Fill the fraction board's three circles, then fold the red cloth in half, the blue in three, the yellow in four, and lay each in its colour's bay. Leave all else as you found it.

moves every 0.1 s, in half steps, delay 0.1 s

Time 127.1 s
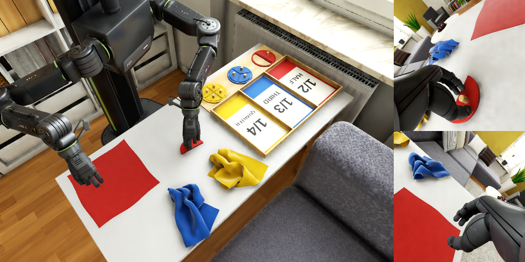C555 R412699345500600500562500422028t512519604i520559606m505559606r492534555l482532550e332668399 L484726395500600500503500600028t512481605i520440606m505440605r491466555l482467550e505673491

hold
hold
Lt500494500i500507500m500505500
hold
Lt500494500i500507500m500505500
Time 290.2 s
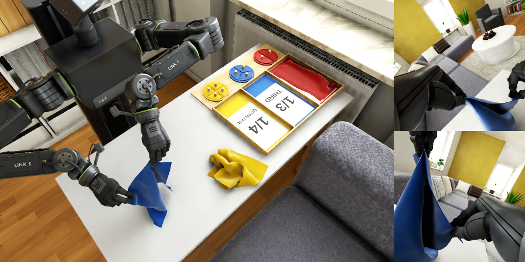C555 R443693326554584495557459429000t513532606i522540605m505540607r492536547l482535543e331658339 L464668342494597475455520587000t509463604i515458605m505462553r491464547l482465543e503635435

R505446497491486519500 L517490517e513500519
R505446497493486517500 L517490517498498502500e513500519
R505446497495488515500 L517490517498498502500
R507446497495488515500 L517490517
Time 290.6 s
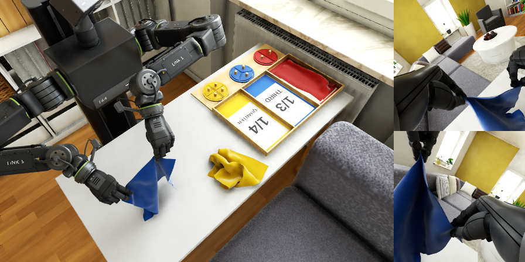C555 R444687325547588493566460436000t513533606i522540605m505540607r492536547l482535543e332653339 L467667344494596474455521587000t509463604i515458605m505462553r491464547l482465543e505635438

R506446499495488515500 L517488517496498499500
R506444499497488516500 L517488517
R506444499497488516500 L517490517
R507446497498488514500 L517490517498498502500
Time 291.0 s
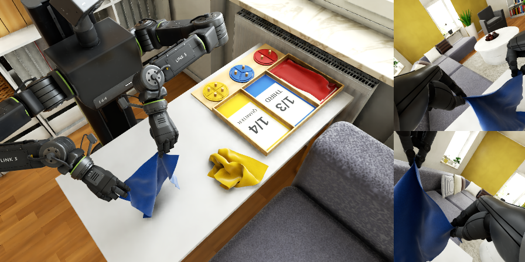C555 R444679325540592494573465442000t513533606i522540605m505540607r492536547l482535543e334649339 L470665346494596472454522586000t509463604i515458605m505462553r491464547l482465543e507635441

R507446497496488513500 L517490517
R507446497496488513500 L517490517498498502500
R506446499496488513500 L517490517
R506450499496488513500 L515490517498500500500
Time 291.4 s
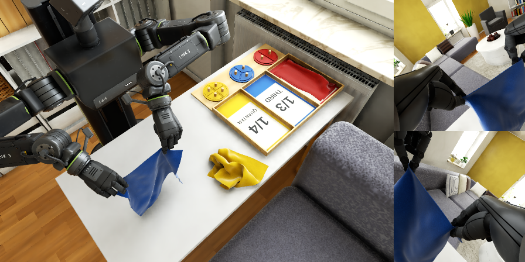C555 R445670324532595495580470448000t513533606i522540605m505540607r492536547l482535543e337644339 L473664349493595471453522585000t509463604i515458605m505462553r491464547l482465543e509635443

R504458499498490512500e520468502 L514492515498500500500
R504470501498494510500 L510494512
R502482500 L507496507
hold
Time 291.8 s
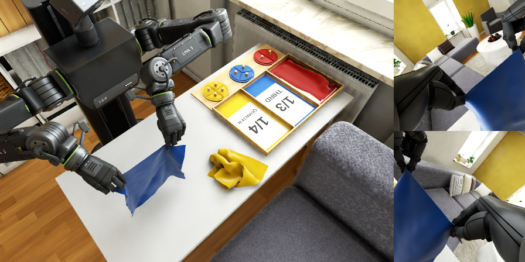C555 R446664323526596495584475453000t513533606i522540605m505540607r492536547l482535543e340639339 L475663350493595470453523585000t509463604i515458605m505462553r491464547l482465543e510635446

hold
hold
hold
hold
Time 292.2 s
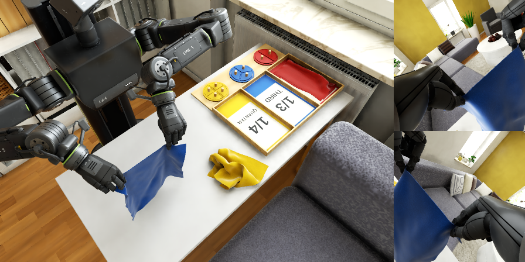C555 R446663323525597495585476453000t513533606i522540605m505540607r492536547l482535543e341638339 L475663351493595470453523585000t509463604i515458605m505462553r491464547l482465543e510635446

hold
hold
hold
hold
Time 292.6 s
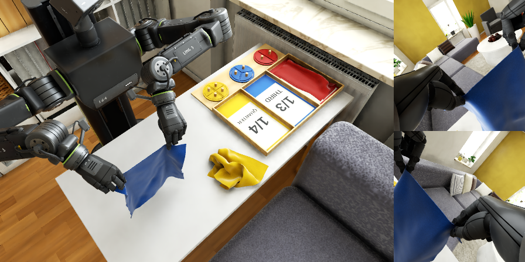C555 R446663323525597495585476453000t513533606i522540605m505540607r492536547l482535543e341638339 L475663351493595470453523585000t509463604i515458605m505462553r491464547l482465543e510635446

hold
hold
hold
hold
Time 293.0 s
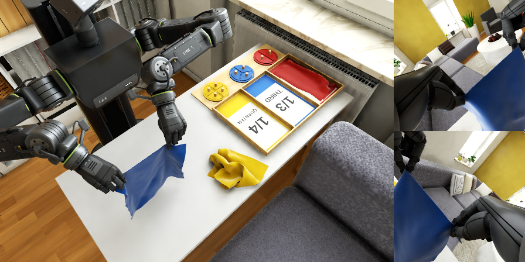C555 R446663323525597495585476453000t513533606i522540605m505540607r492536547l482535543e341638339 L475663351493595470453523585000t509463604i515458605m505462553r491464547l482465543e510635446

hold
hold
R504498499498500500500 L504500499498500500500
R510498492496500497500 L510500492496500499500
R520500479494500497500 L520504479492500497500
